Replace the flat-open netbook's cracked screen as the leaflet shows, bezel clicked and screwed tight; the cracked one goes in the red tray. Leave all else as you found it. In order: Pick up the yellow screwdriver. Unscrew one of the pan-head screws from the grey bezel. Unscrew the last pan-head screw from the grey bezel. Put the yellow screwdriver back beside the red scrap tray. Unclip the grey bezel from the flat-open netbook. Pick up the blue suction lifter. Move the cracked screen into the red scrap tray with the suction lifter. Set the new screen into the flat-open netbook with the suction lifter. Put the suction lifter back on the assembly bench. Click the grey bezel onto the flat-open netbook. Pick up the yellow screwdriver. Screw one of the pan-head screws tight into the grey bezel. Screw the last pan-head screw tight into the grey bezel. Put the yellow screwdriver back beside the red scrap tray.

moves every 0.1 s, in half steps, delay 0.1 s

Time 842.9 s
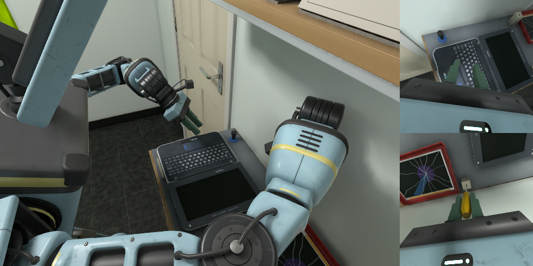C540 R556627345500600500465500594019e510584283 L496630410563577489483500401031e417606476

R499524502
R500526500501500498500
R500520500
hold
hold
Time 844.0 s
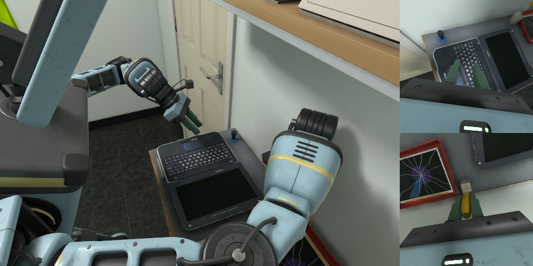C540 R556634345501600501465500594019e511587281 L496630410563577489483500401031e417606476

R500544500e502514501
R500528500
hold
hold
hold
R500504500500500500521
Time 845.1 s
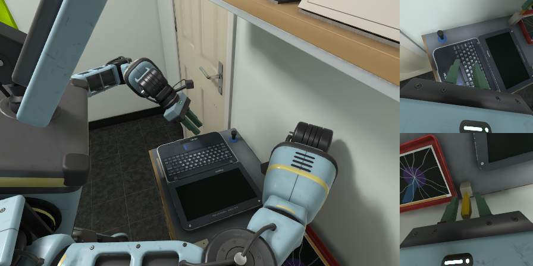C540 R556642345501600501465500594040e511591281 L496630410563577489483500401031e417606476

R486412493499512502500
R476428485500530506500
R467456473502552511500
R460478464503574514500
R455492460504584518500
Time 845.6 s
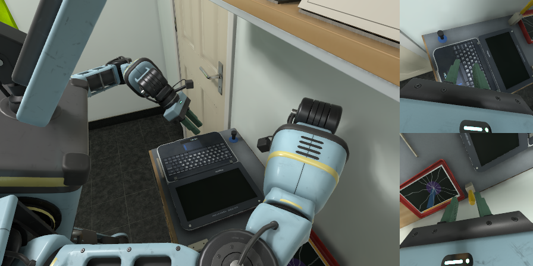C540 R551625342497600501487499599040e510583277 L496630410563577489483500401031e417606476

R455496460504588518500
R458496463506588519500e486504433
R462496465513584517500
R468498465520582514500
R474498467527576512500
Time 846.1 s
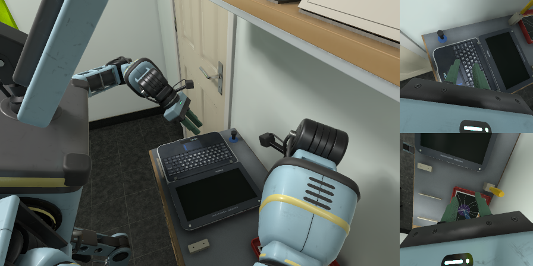C540 R539623331488598514564497577040e506585258 L496630410563577489483500401031e417607476

R478500468531574509500
R479500469531574507500
R482498468533574508500
R485498467533574508500e428508412
R485498465533572508500e425502421
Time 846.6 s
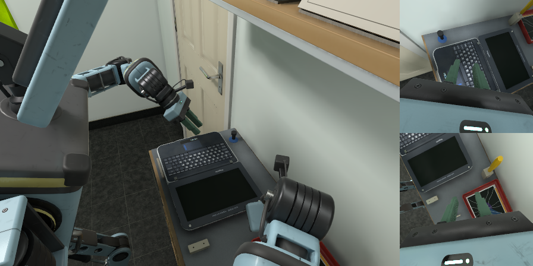C540 R533623321505587549599491505040e493591231 L496630410563577489483500401031e417606476

R486498463533572510500
R490500471525558507500
R494498487512528502500
R498500499504506501500
hold
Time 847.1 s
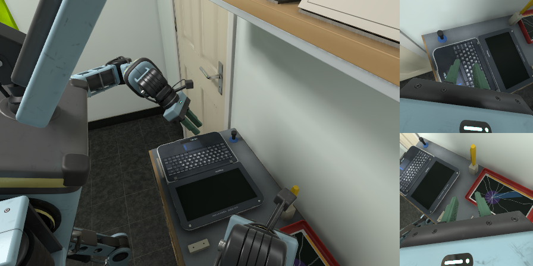C540 R530622315527576558591500458040e476592216 L496630410563577489483500401031e417606476

hold
hold
hold
hold
hold
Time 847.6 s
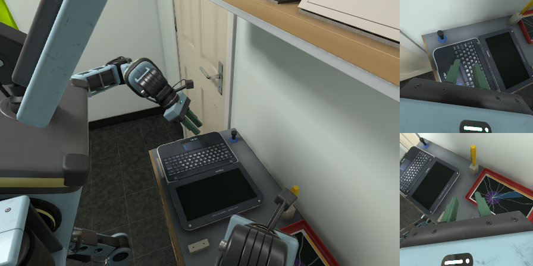C540 R530623315527576559591500458040e476592216 L496630410563577489483500401031e417606476

hold
hold
hold
hold
hold
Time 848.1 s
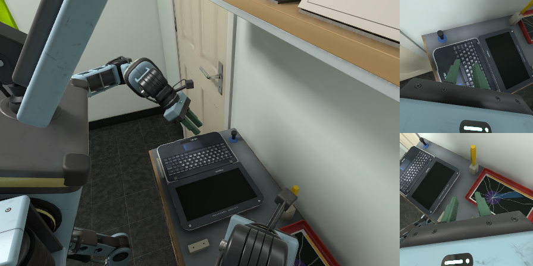C540 R530623315527576559591500458040e476592216 L496630410563577489483500401031e417606476

done
